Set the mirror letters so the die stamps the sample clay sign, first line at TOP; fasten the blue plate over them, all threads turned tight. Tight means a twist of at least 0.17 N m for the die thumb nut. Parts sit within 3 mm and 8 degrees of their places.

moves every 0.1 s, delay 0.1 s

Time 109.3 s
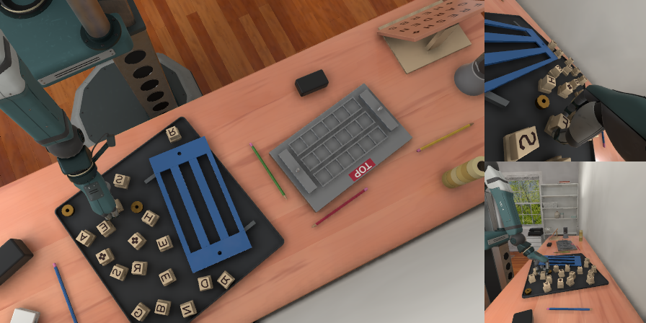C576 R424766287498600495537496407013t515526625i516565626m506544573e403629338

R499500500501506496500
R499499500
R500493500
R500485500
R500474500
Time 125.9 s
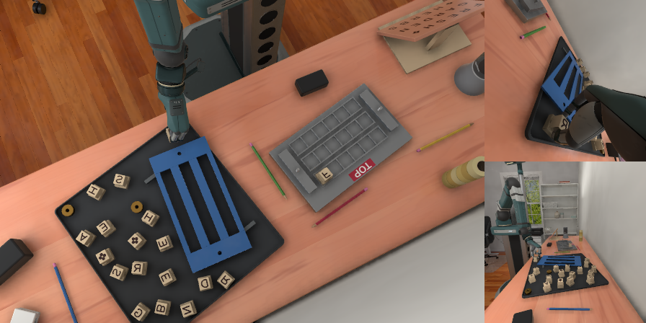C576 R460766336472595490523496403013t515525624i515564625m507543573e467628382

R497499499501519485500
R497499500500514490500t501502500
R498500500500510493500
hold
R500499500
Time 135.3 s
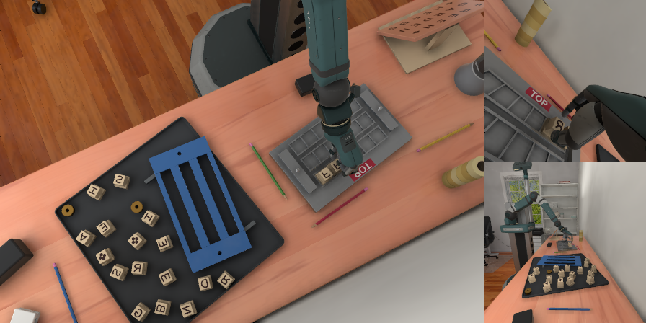C576 R567756314493599489551494414020t515523624i515571626m507544574e531638395

R484457484500501503500
R477455477500501504500
R474454473500501504500
R471454470499501504500
R470455470499501504500
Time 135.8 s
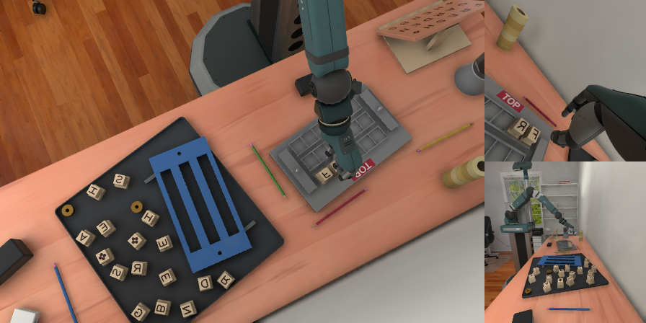C576 R559735305489599489550496413020t515523624i515571626m507544574e525629400

R472460472500500504500
R476465476500500504500
R481474482500500503500
R487483488
R493492494500500501500
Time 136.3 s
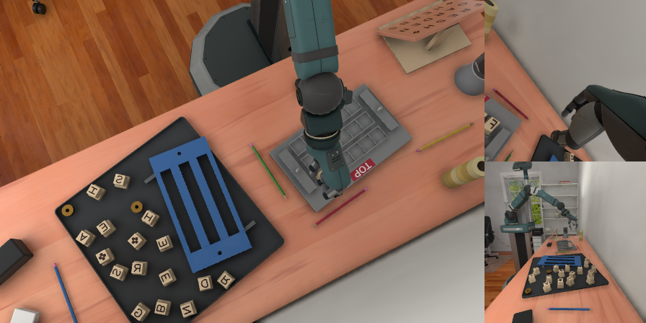C576 R546715292482598488549499413020t515523624i515571626m507544574e519627400

hold
hold
hold
B503500500
R500499500 B512500500
B526500500
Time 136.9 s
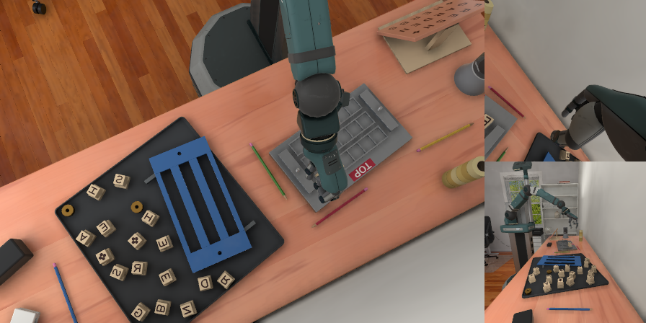C576 R545713291481598488549499413020t515523624i515571626m507544574e518627399

B540500500
B551500500
B559500500
B565500500
B567500499
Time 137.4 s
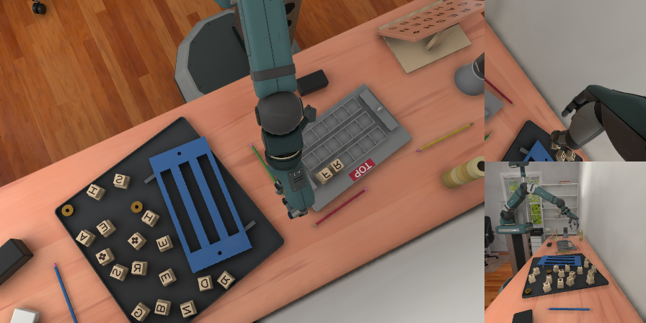C576 R526713281481597488549499413020t515523624i515571626m507544574e500627390

B566500499
B560500499
B553500500
B543500500
B530500500
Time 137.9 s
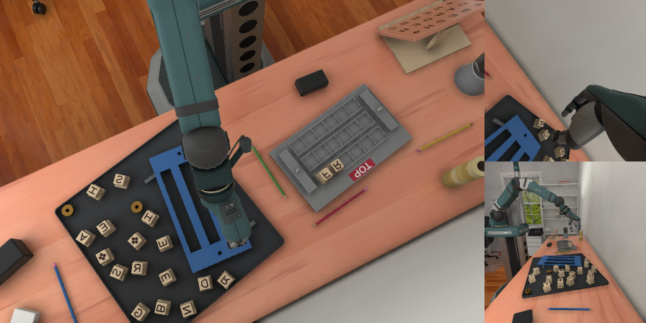C576 R497713267481598489549499413020t515523624i515571626m507544574e471627376

B516500500
hold
hold
hold
hold
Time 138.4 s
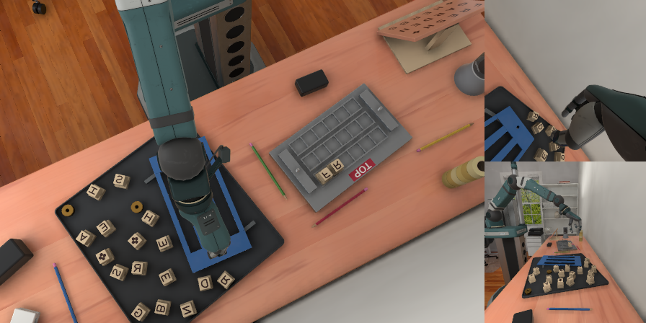C576 R490713264481598488549499413020t515523624i515571626m507544574e464627372

R499500500
hold
hold
R496505498t500493500i500507499
R491511494499500501500
R484521489498500502500i500506500
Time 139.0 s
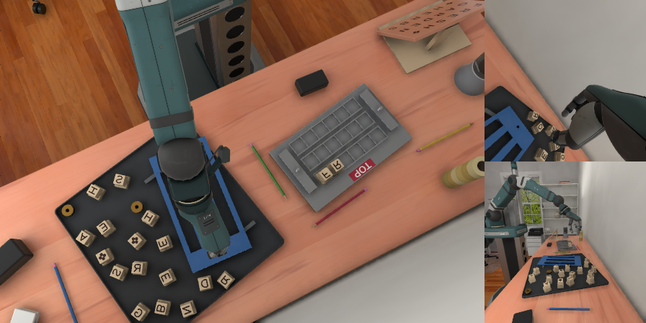C576 R490714263481597488549499413021t515522624i515572626m507544574e464627372

R477529485498501502500
R471537482497501503500
R468541479497501503500
R466544478496501504500
R466544478496501504500
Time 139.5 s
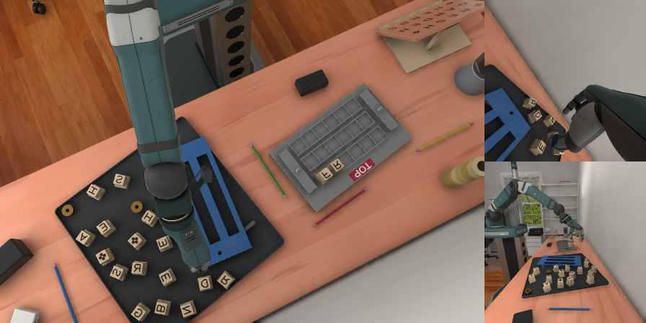C576 R478729255477596485548498412030t515516624i515578626m507544574e461637364

R469543480497500504500
R473540483497500503500
R480538487497500502500
R485536491498500502500
R492529495499500501500
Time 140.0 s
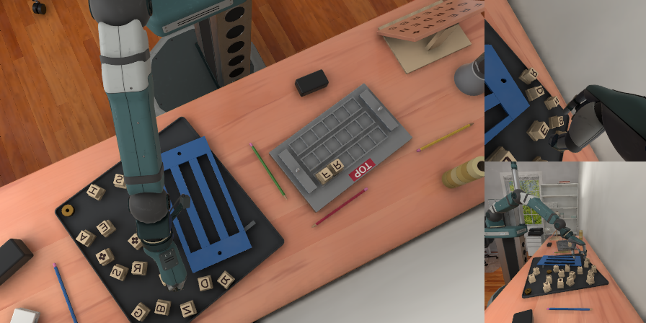C576 R463750245471594481547497412030t515516624i515578626m507544574e456655354

R497521499
R500510500
R500504501
hold
hold
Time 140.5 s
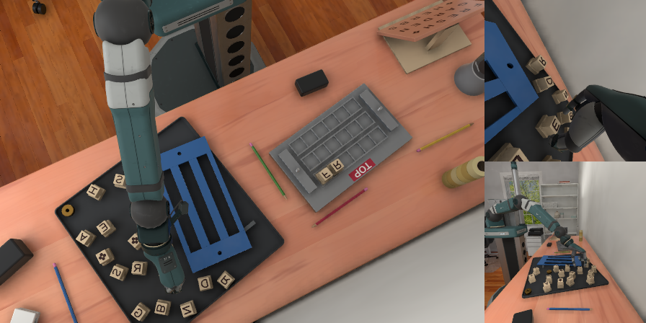C576 R461760244470593480547496412030t515516624i515578626m507544574e455663352

hold
hold
R500504500t500506500i500495500
R499510500
R499513500500499501500i500495500
R499512499t500504500i500494500
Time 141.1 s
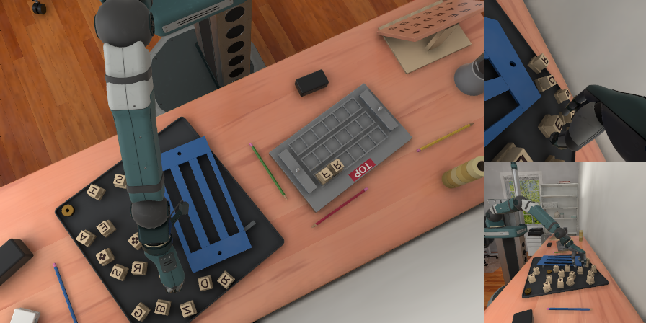C576 R461762244470593480547496412023t515521624i515574626m507544574e455664352

R500507500t500503500i500494500
Rt500503500i500494500
R500500500t500504500i500494500
Ri500494500
Rt499504500i500494500
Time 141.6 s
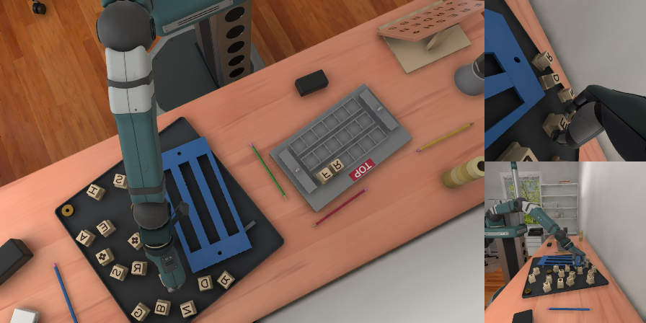C576 R461765244470593480548497412015t516525624i515566626m507544574e455667351

R500500501499499501500t499500500i500498499
R500500501498497503500i500498499
R500501501496493506500t500501500m500500499
R501502502493488511500
R502503503489484515500
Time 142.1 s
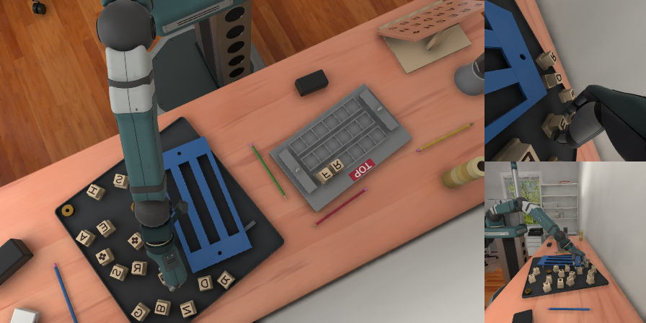C576 R461765244466590474554496416014t515525625i515564625m507544574e455666351

R502504504486483517500
R501504504484485517500
R501503503487489514500
R501502502491493510500
R500501501495496505500
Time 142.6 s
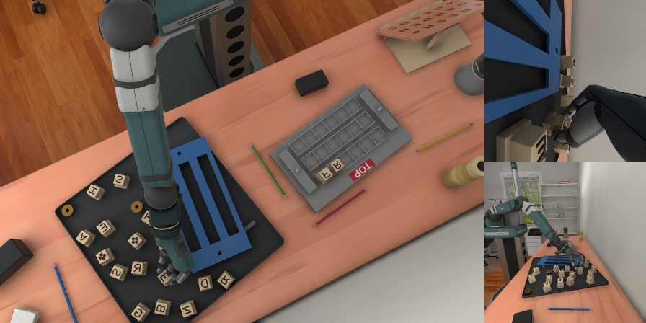C576 R461766244454570445574496433014t515525625i515564625m507544573e457664352

hold
Rm500500499
hold
Ri500499500
Rt500501500m500500501
Rt500499500i500501500
Rt500496500i500503500
Rt500494500i500505500
Rt500490500i500513500
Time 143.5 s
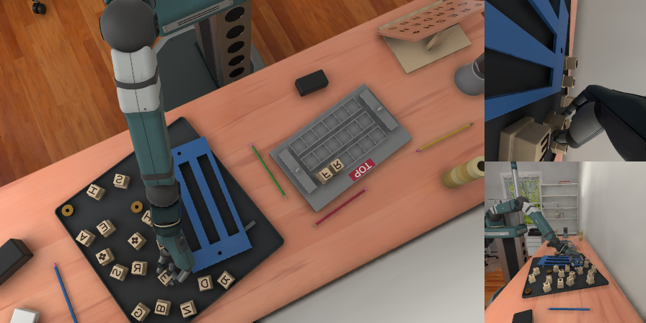C576 R461766244453567442575497434017t515523625i515566626m507544573e457665352

Rt500493500
Rm500500501
Rt500499500
hold
R500499500
R500492500
